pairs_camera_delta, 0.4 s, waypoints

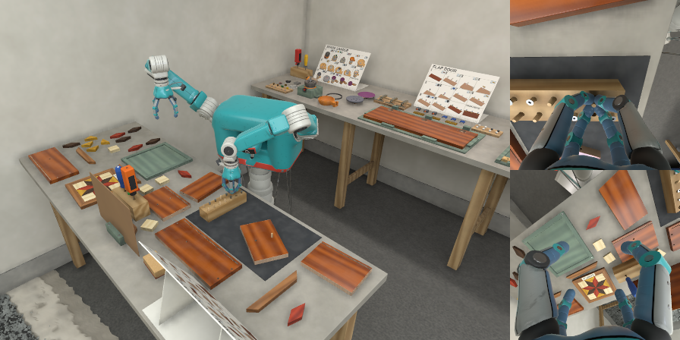R -394 -256 1616, 1 85 53, -53 46 -71, 96, tips 0 -55 123, 55 0 123, 0 55 123, -55 0 123. L -99 90 1590, 1 86 52, 4 -52 85, 1, tips 0 8 122, 10 0 123, 0 -7 123, -5 0 122. Base. Camera 967, -2 -85 -52

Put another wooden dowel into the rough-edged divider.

R: position x=+0 y=+0 z=+0 grip=+1 thumb thumb_x=+0 thumb_y=+0 thumb_z=+0 index index_x=+0 index_y=+0 index_z=+0 middle middle_x=+0 middle_y=+0 middle_z=+0 ring ring_x=+0 ring_y=+0 ring_z=+0 | L: position x=+1 y=-27 z=-22 rotation rx=+0.0 ry=-0.3 rz=-0.3 grip=-1 thumb thumb_x=+1 thumb_y=-17 thumb_z=-11 index index_x=-28 index_y=+0 index_z=-21 middle middle_x=+2 middle_y=+25 middle_z=-19 ring ring_x=+23 ring_y=+0 ring_z=-17 | base forward=+0 left=+0 turn_left=+0.0
